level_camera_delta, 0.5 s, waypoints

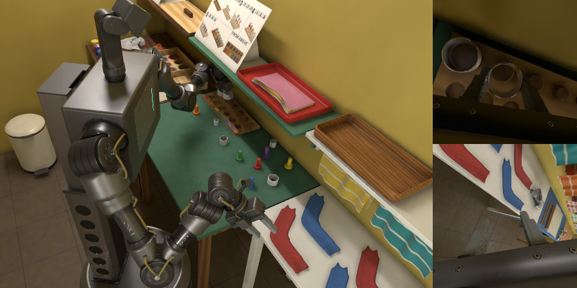R 188 884 625, 68 72 -14, 70 -69 -15, 50. L 118 1082 1676, 34 91 25, 59 0 -81, 52. Base. Camera 1155, 3 66 75, 100 -5 0

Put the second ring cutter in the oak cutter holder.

R500500499 L500500502500500500498 B500500500
